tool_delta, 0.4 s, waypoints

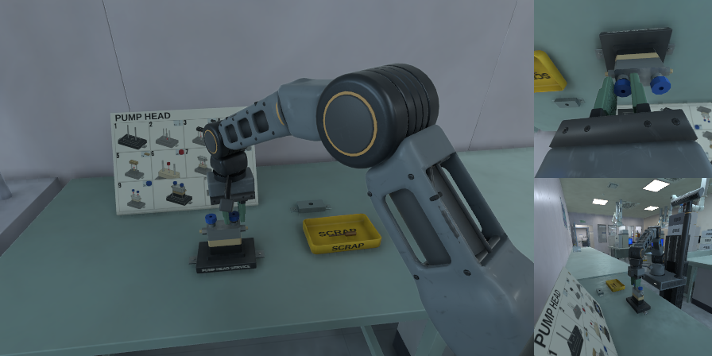R -85 414 568, 0 100 0, -98 0 -22, 24. Base. Camera 544, -1 49 87, 100 2 0

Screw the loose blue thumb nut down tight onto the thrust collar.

R500500500499500604476 B500500500
